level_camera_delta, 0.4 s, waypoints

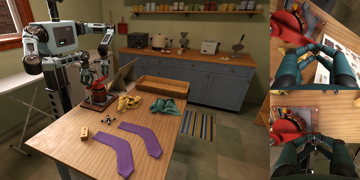R -361 497 1042, 0 100 0, -38 0 -92, 2, tips 18 -11 128, 19 7 127, -19 11 129, -19 -8 127. L -264 497 1256, 0 100 0, -8 0 100, 2, tips 19 9 127, 19 -9 128, -19 -8 127, -19 11 128. Base. Camera 725, 0 47 88, 100 0 0

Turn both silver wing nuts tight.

R500500500500501500529t500486502i500515503m500514502r500485503 L500500500500501500529t500514503i500486502m500486503r500514502 B500500500
